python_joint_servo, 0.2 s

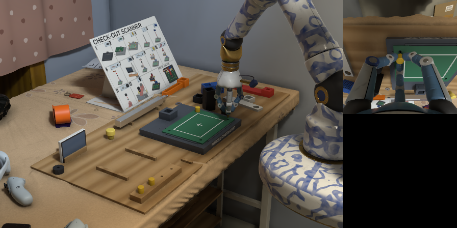R joints 30 39 0 101 0 40 -88, 475 -236 78, 0 0 -100, 54 84 0, 11, tips 0 -13 146, 12 7 146, -11 7 146. Torso joints 503. Base. Camera -241 1282 829, 48 -77 -42, -85 -53 -1
arm.servo_j([0.522, 0.679, 0.003, 1.761, 0.004, 0.698, -1.527])
arm.gripper.move(0.011)
arm.move_thumb(0.000, -0.013, 0.146)
arm.move_index(0.012, 0.007, 0.146)
arm.move_middle(-0.011, 0.007, 0.146)
torso.move(0.503)
base.move(0.000, 0.000, 0.000)

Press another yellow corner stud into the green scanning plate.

arm.servo_j([0.523, 0.684, 0.003, 1.765, 0.004, 0.689, -1.529])
arm.gripper.move(0.000)
arm.move_thumb(0.000, 0.004, 0.136)
arm.move_index(-0.010, -0.006, 0.130)
arm.move_middle(0.012, -0.007, 0.130)
